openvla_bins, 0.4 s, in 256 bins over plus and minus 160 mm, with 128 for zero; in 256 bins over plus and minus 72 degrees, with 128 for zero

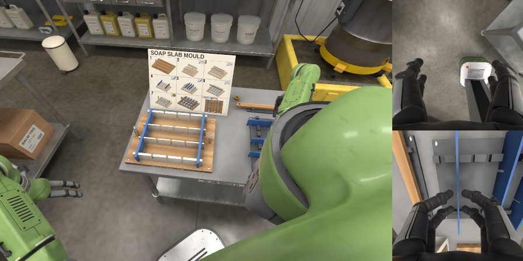R 394 -59 882, 0 57 82, -11 82 -56, 14, tips 19 -15 146, 18 15 146, -18 15 146, -18 -15 146. L -468 239 614, 0 57 82, 84 -45 31, 126, tips 18 74 147, 18 -74 147, -18 -74 147, -18 74 147. Base. Head -33 55. Camera 769, 0 -57 -82

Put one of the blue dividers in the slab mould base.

128 139 144 128 129 128 28 128 128 128 128 128 128 128 128 128 128 128 128 128 128 128 128 128 128 255 128 128 128 128 128 128 128 128 128 128 128 128 128 128 128 128 128
